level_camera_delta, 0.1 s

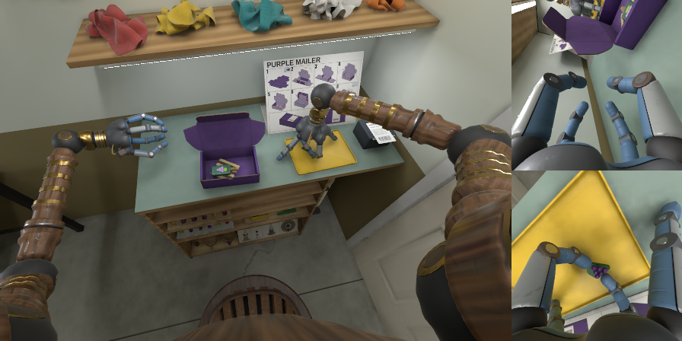R 224 781 609, 0 100 0, -39 0 92, 31, tips 0 -26 161, 134 0 167, 0 25 161, -138 0 164. L -360 657 586, 86 31 41, 24 46 -85, 58, tips 0 39 179, 39 0 179, 0 -38 179, -39 0 179. Base. Head -7 57. Camera 1645, 0 84 54, 100 0 0

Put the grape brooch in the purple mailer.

R501503500500500501499t500501501i505500495m500500500r498500498 L500500500500500500501t500500500i500500500m500500500r500500500 B500500500
